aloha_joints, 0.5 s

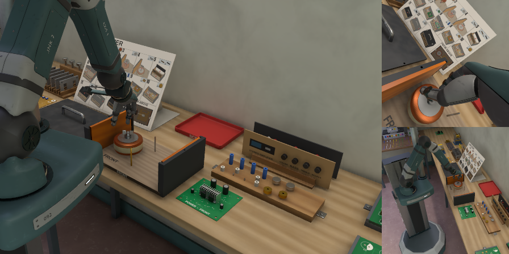R joints -94 31 122 -10 0, 5 513 115, 0 0 -100, -8 100 0, 9, tips 54 29 119, 21 63 125, 6 44 74. Torso joints 649. Base. Camera 597 -460 722, -31 82 -48, 92 38 5
[-1.648, 0.548, 2.127, -0.182, -0.002, 0.10, 0.054, 0.029, 0.119, 0.021, 0.063, 0.125, 0.006, 0.044, 0.074, 0.649, 0.000, 0.000, 0.000]

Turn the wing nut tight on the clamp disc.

[-1.627, 0.601, 2.110, -0.224, -0.189, 0.10, 0.054, 0.029, 0.119, 0.021, 0.063, 0.125, 0.006, 0.044, 0.074, 0.649, 0.000, 0.000, 0.000]
